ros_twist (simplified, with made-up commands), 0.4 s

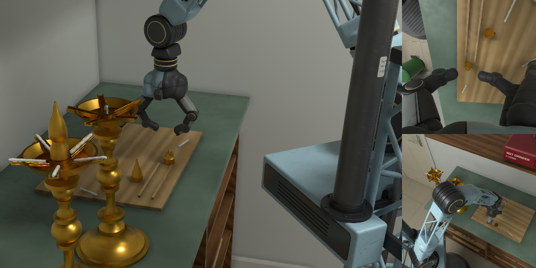R 559 298 131, 0 0 -100, 59 81 0, 40, tips 0 -35 162, 30 124 158, 0 28 159, -30 124 158. Base. Camera -689 796 756, 81 -39 -43, -42 -91 3

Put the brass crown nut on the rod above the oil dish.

twist: {linear: {x: 0.056, y: -0.048, z: -0.081}, angular: {x: 0.00, y: 0.01, z: -0.05}}
gripper: {position: 0.038}
thumb: {thumb_x: 0.000, thumb_y: 0.011, thumb_z: -0.015}
index: {index_x: 0.000, index_y: -0.001, index_z: 0.002}
middle: {middle_x: 0.000, middle_y: -0.009, middle_z: -0.003}
ring: {ring_x: 0.000, ring_y: -0.004, ring_z: 0.004}
cmd_vel: {linear: {x: 0.000, y: 0.000}, angular: {z: 0.000}}
